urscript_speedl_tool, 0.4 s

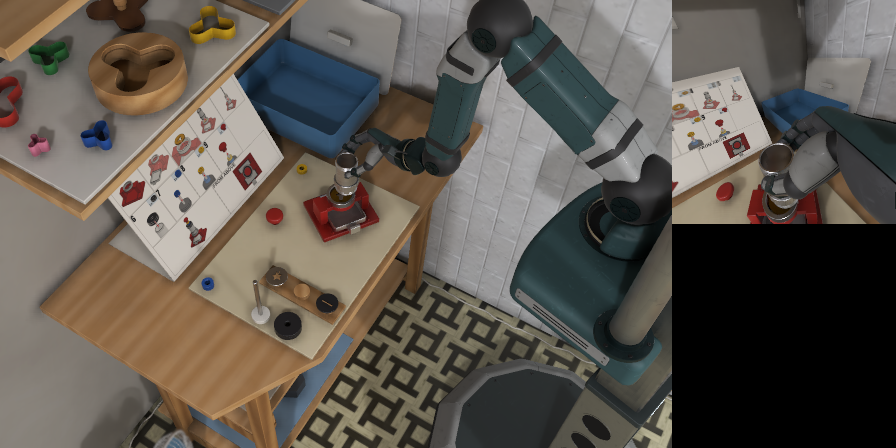R 16 1245 1076, -76 64 -9, -12 0 99, 41, tips 15 17 124, 21 72 125, 4 73 125. Base. Camera 1426, -1 81 59, 100 1 0

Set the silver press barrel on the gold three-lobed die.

speedl(in_tool([0.012, -0.002, 0.025, 0.03, 0.00, -0.03]), a=5)
rq_move(185)
set_thumb([0.000, 0.000, 0.000])
set_index([0.000, 0.000, 0.000])
set_middle([0.000, 0.000, 0.000])
set_base([0.000, 0.000, 0.000])
